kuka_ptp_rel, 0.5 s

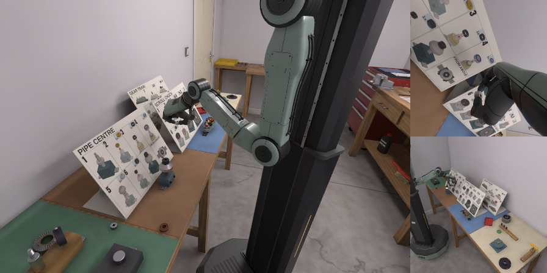R joints 70 -9 127 -3 -71 -37, 215 -429 201, -30 -38 -88, 74 -67 3, 7, tips 22 37 129, 24 72 131, 8 54 76, -13 52 68. Torso joints 838. Base. Camera 549 441 654, -43 -76 -49, -88 47 3

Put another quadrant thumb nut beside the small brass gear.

PTP_REL {A1 19.49, A2 9.37, A3 -10.44, A4 14.03, A5 -0.15, A6 -17.15}
GRIP(0.0)
